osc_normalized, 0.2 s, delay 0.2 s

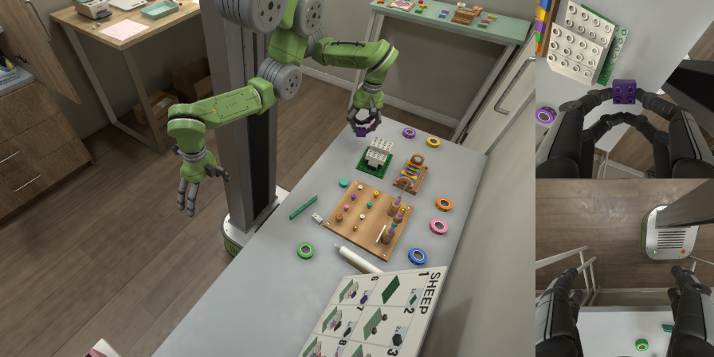R 50 -406 103, 0 0 -100, 0 100 0, 126, tips 18 -74 147, 18 74 147, -18 74 147, -18 -74 147. L 289 125 99, 1 0 -100, -87 -49 -1, 24, tips 19 19 146, 18 -21 146, -18 -5 141, -18 4 141. Base. Camera 506 -731 786, -38 52 -76, 81 58 0

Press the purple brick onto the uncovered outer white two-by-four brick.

[0.000, 0.000, 0.000, 0.000, 0.000, 0.000, -1.00, 0.000, 0.000, 0.000, 0.000, 0.000, 0.000, 0.000, 0.000, 0.000, 0.000, 0.000, 0.000, 0.043, -0.038, 0.032, 0.001, -0.002, -0.432, 0.85, 0.000, 0.000, 0.000, 0.000, 0.000, 0.000, 0.000, 0.000, 0.000, 0.000, 0.000, 0.000, 0.000, 0.000, 0.000]
